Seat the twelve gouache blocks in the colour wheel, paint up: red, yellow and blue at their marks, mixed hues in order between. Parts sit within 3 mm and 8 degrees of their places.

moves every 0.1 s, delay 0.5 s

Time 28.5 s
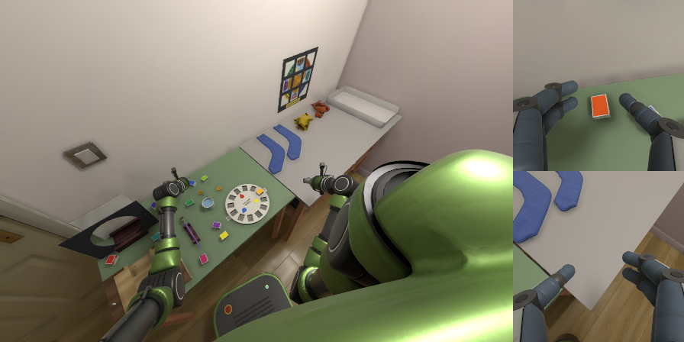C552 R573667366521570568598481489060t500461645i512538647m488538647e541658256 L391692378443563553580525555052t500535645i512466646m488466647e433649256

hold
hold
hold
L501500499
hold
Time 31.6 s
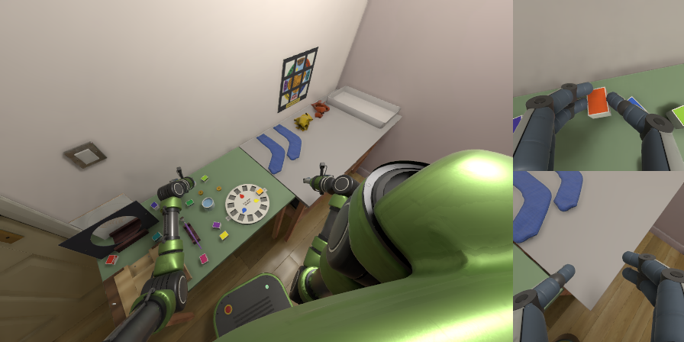C552 R573667366521570568598481489060t500461645i512538647m488538647e541658257 L404688378448563558584526548019t500518645i512484646m488481647e438651252

L569499497500513500500
L569499497500513500500
L569499497500513499500
L568499497500513499500
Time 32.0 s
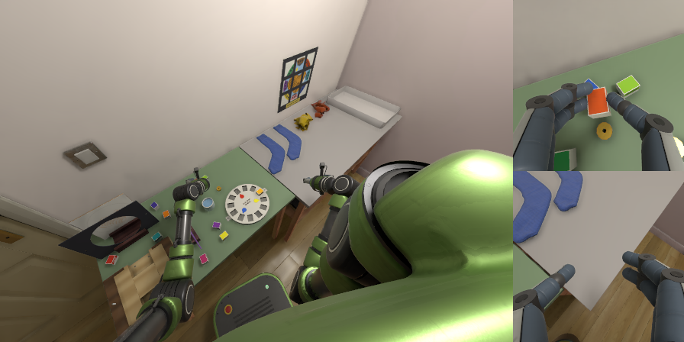C552 R573667366521570568598481489060t500461645i512538647m488538647e541658257 L426688377456563564590526536019t500518645i512485646m488481647e443653249

L568499497500512499500
L566499497500512500500
L562499497500511500500
L551502497500510500500
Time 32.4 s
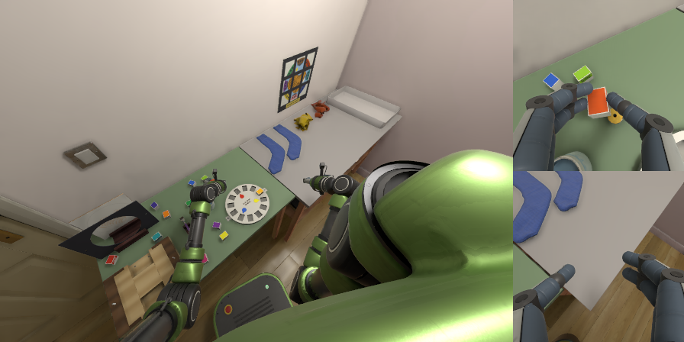C552 R573667366521571568598481489060t500461645i512538647m488538647e541658257 L446688377464563569593526524019t500518645i512485646m488481647e446653248

L538506498500507500500
L524513498500505500500
L512519499
L505519498
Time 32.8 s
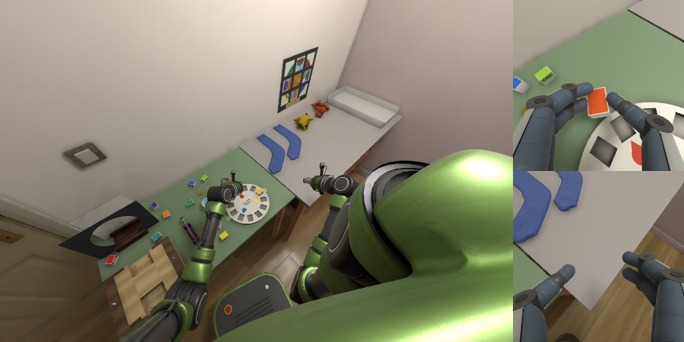C552 R573667366521571568598481489060t500461645i512538647m488538647e541658257 L471688376475563574596526510019t500518645i512485646m488481647e452653249

L501512499
L500505499
hold
hold
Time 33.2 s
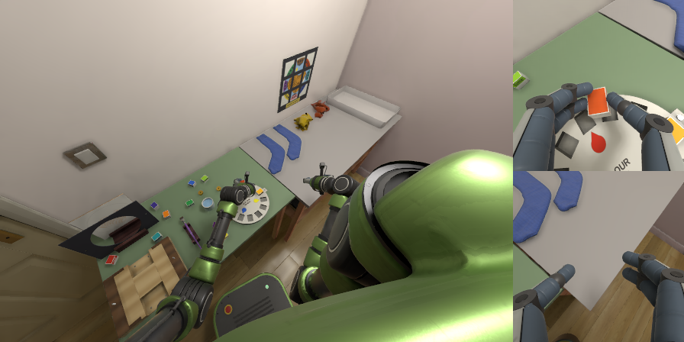C552 R573667366521571568598481489060t500461645i512538647m488538647e540658257 L483689376481563575596526503019t500518645i512485646m488481647e454652250

hold
hold
hold
L499501498
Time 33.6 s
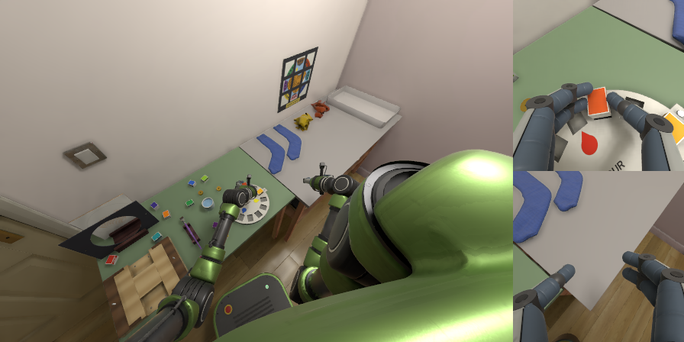C552 R573667366521571568598481489060t500461645i512538647m488538647e541658257 L485695376482563575596526501019t500518645i512485646m488481647e454652250

L500503498501501500500
L500505498
L500506499
L500506499
L499507499
L499506499
L499505499
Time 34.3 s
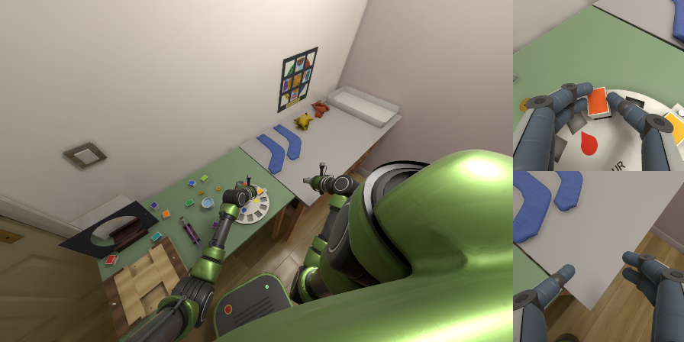C552 R573667366521571568598481489060t500461645i512538647m488538647e541658257 L485695376482563576596526501019t500518645i512485646m488481647e454652250

hold
L500501499
hold
hold
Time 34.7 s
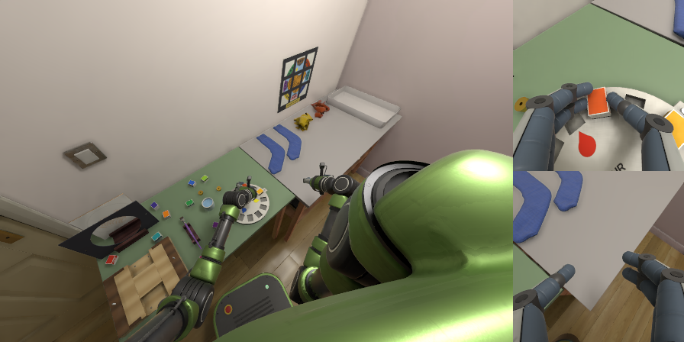C552 R573667366521571568598481489060t500461645i512538647m488538647e541658257 L485698376482563576596526501019t500518645i512485646m488481647e454652250

hold
hold
hold
L499500499
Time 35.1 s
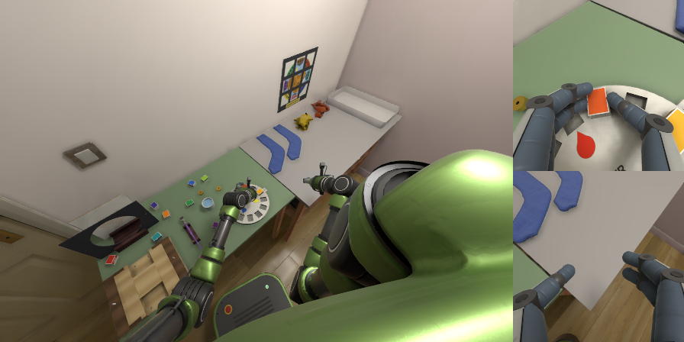C552 R573667366521570568598481489060t500461645i512538647m488538647e541658257 L485699376482562576596526501019t500518645i512485646m488481647e454652250

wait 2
Lt500498499m500503499
Lt500499500m500500501
L499499499t500502500i500498500m500498500
Lt500503500i500497500m500497500
Lt500504500i500495500m500496499
Lt500508500i500491500m500492500
Lt500519500i500483501m500485500
Lt500523500i500483501m500486500
Lt500522500
L500502498t500518499
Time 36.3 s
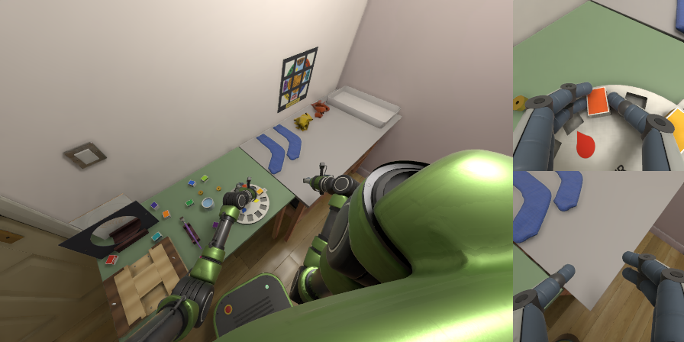C552 R573667366521571568598481489060t500461645i512538647m488538647e540658257 L484699376482563576596526501023t500520645i512483646m488478647e454652250

Lt500505500i500497500
Lt500495501
Lt500492501
hold
